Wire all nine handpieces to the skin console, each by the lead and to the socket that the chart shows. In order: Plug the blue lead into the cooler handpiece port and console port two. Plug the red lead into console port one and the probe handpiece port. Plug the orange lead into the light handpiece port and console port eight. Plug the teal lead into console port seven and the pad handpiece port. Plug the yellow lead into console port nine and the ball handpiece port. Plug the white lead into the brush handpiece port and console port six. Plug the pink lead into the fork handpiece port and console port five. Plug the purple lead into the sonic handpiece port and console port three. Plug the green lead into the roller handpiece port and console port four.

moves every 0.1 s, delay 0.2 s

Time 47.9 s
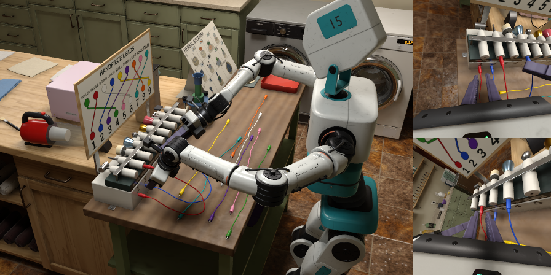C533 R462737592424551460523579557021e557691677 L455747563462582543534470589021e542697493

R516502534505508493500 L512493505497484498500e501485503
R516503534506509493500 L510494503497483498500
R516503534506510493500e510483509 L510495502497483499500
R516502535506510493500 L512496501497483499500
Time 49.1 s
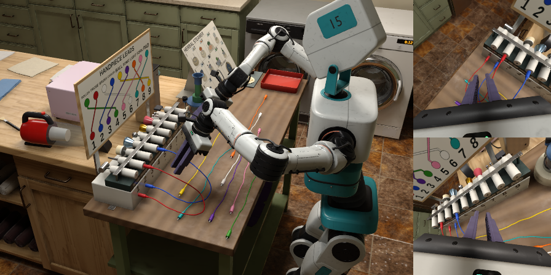C533 R486736638436577503566553553021e571673696 L475738566452588497462482591021e541681500

R515497525503506495500e510493507 L521497509497487499500
R511497517502503497500 L517497509498491499500
R505498508 L508498505
hold
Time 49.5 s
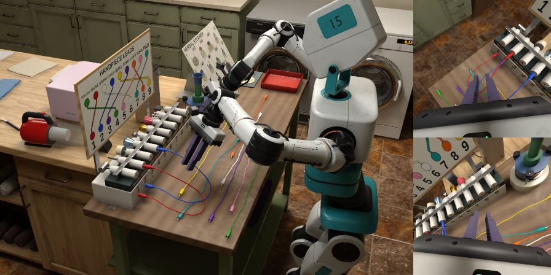C533 R494735650443581514575544549021e576669700 L484736569455588482442486581021e539675509

L500500500
hold
hold
hold
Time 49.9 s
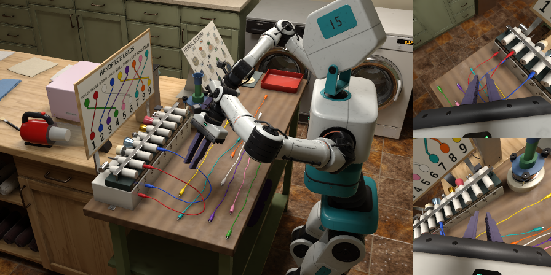C533 R495735651443581515575543549021e577668701 L486736570456588481441487580021e538674511

L499500501
hold
hold
hold
B500500497
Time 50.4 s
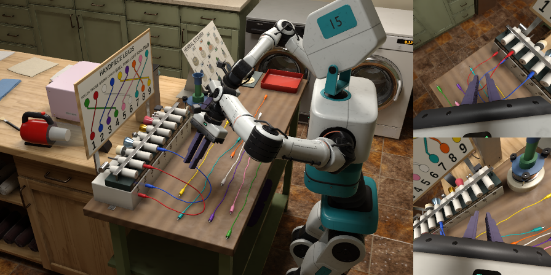C533 R495735651443581515575543549021e577668701 L486736570456588482441487580021e538674511

B500500487
B500500472
R500500502500501500500 L500500502 B500500458
B500500446
R501500501 B500500437
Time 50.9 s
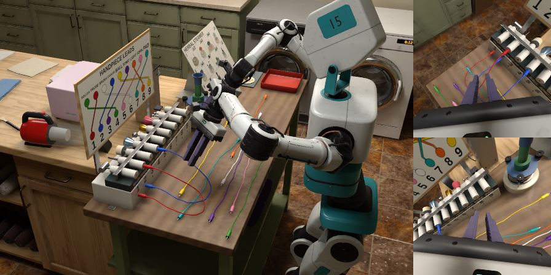C533 R497735656444581518577543546021e582668703 L484736576455588484444487582021e535674515

R501500501 L500500501 B500500433
B500500433
B500500438
B500500446
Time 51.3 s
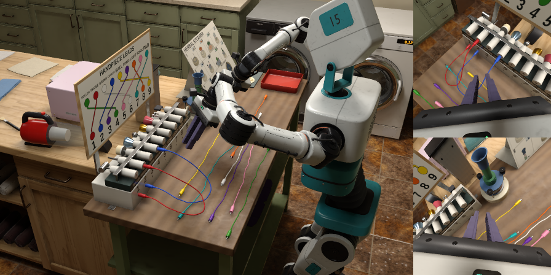C533 R511735680449581528585543530021e602668709 L483736604453588492461487591021e520674534

B500500458
L500500499 B500500473
R499500499 L499500498 B500500488
R498500498
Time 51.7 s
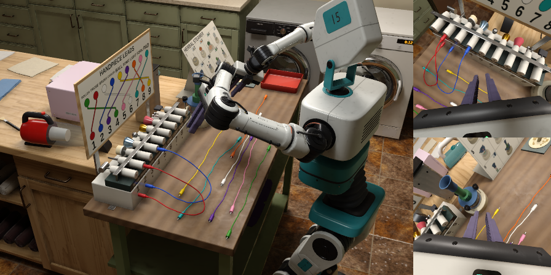C533 R526735699454581536589544515021e621668712 L486736628452588500477487596021e511674553

hold
hold
hold
R504503511500501499500 L506503507499496500500
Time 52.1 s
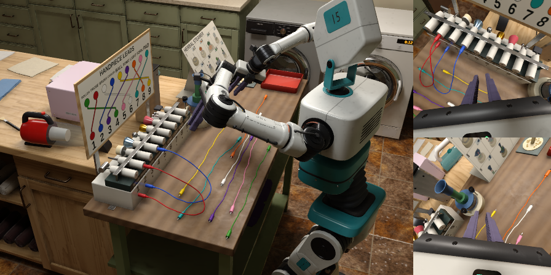C533 R528735700455581537589543513021e623668712 L486736631452588501479487597021e510674555

R510507523501503497500 L512507513498492500500
R518512535501506495500 L517509513497487500500
R523514540502508493500 L519509509497483500500
R526513541502509492500 L520509507497482500500
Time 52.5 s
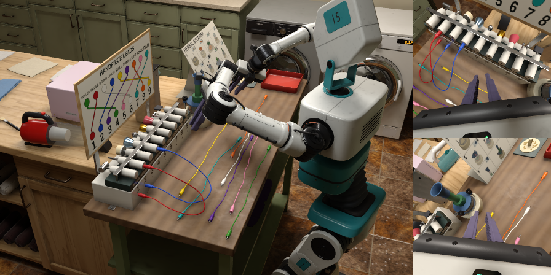C533 R530736705457582539590541512021e624669714 L489737634452588497473488596021e510673561

R528514541502510491500 L522510507497482500500
R529514541503510491500e507503505 L524511507497482500500
R529514540503510491500e507502504 L525511508496482500500e514496536
R530513539503510491500e506504504 L526511509496482500500e518493537
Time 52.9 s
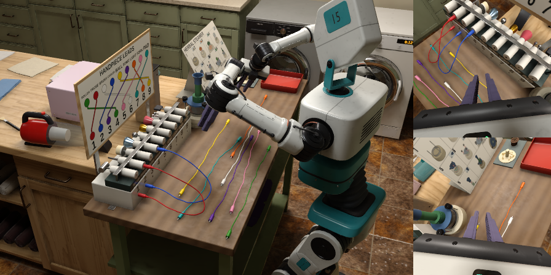C533 R541743723473585545595530500021e629672718 L498741637455587480448492585021e513672578

R531514539502510491500 L527511510497482500500e516500534
R531515538502510491500 L529513510497482500500
R531516536503511490500 L530515509497482500500e517507532
R532517535503511490500 L531516509497483500500e520505531
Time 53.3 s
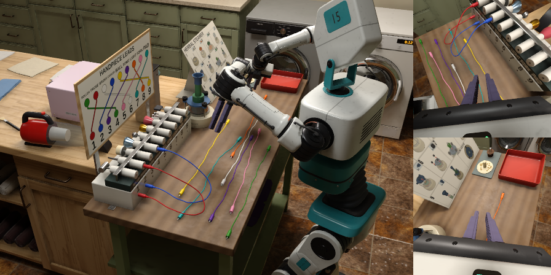C533 R555749741492586551598517486021e632674720 L510746641463585463426497567021e520671594

R531517533503510491500e500517507 L530518510497483500500e517511529
R525518528502508493500e500519508 L526523508497485500500
R516519521502505496500 L520527505498488500500
R508514512501502498500 L511522501
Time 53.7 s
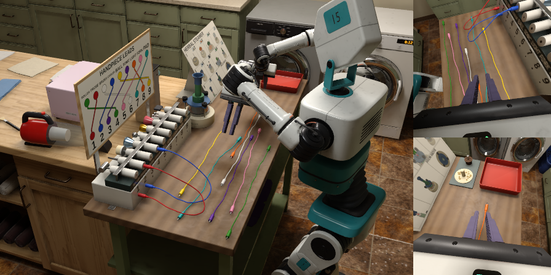C533 R569756757513583554596504471021e633680722 L523753645474583450411499545021e528675608

R502508506 L503514498
R501504502 L500507498
R500502501 L499503499
hold
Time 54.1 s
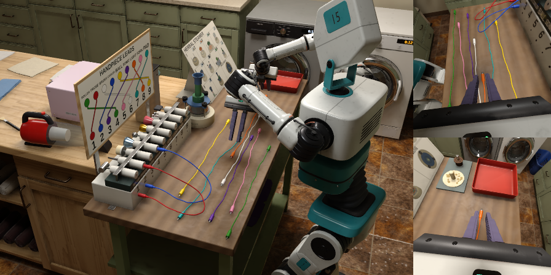C533 R574763763519582554594500466021e632685724 L529763646480582446406500535021e529682613

L500500500500499500500
R500500500 L500500500
hold
hold
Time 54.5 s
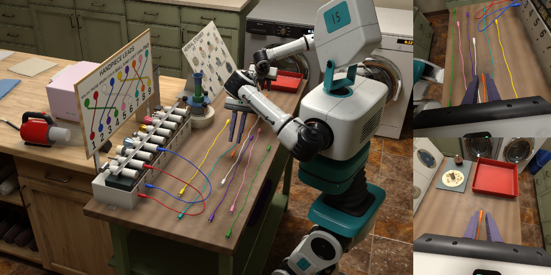C533 R574763764519582554594500466021e633685724 L529763646480582446406500534021e529682613

hold
R500500499 L500500499
R499500499 L500500498
R499500499
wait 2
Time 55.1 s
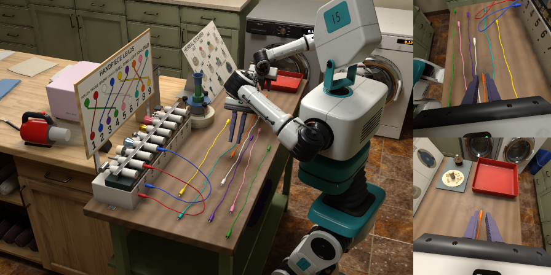C533 R574763763519582554594500466021e632685724 L529764645480582446406500534021e529682613

hold
R502509505 L498509497500501500500
R503517509501501500500e499514504 L497518495500502500500
R502522508e498519505 L498522496500502500500
R501523505e498517504 L499522497
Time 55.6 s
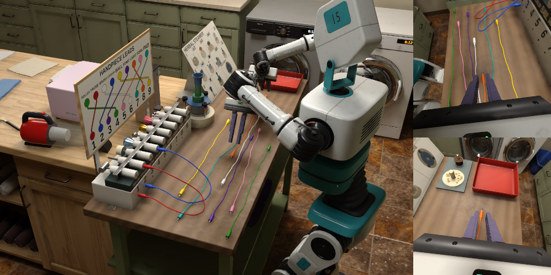C533 R574765764519582554594500467021e632686724 L528765645480582446406500535021e528682612

R501520503500500500500 L499519498
R500514501 L500514499
R499507500 L500507500
L500502500
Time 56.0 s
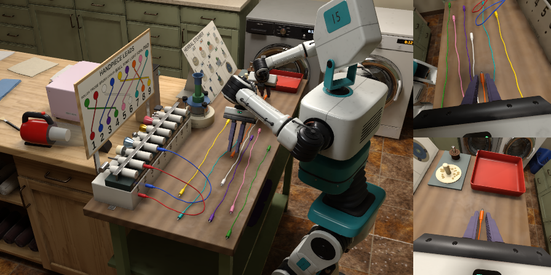C533 R575775767520582554594500465021e631693726 L528774643479582446407500536021e527687613

hold
R500500500500500500479 L500500500500500500479
hold
hold
hold
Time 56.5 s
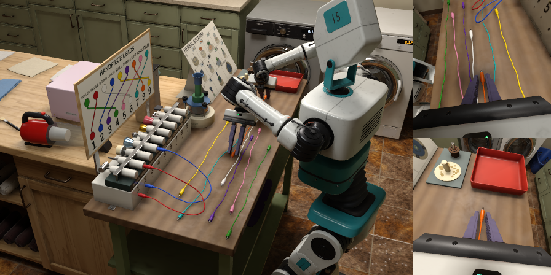C533 R575776767520582554594500465021e631694726 L528776643479582447407500536021e527688613

hold
hold
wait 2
R500487497 L500488501
R498473494500499500500 L500475501500501500500
